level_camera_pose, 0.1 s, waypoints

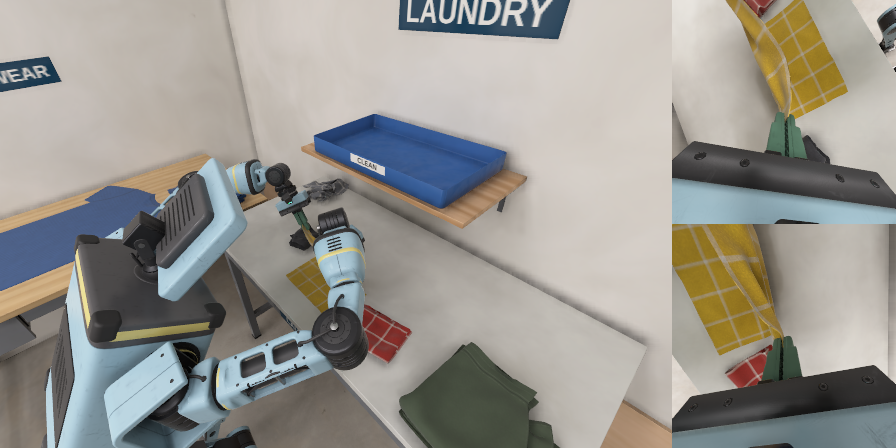R 11 695 749, 21 93 31, 75 -35 55, 2. L -148 699 940, 38 88 -30, -92 39 0, 2. Base. Camera 860, -3 59 80, 100 6 0
R503674437521593531575465555002 L463675485538588470408539500002 B500500500

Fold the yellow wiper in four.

R507670441518594528576469557000 L468671489535588467407536498000
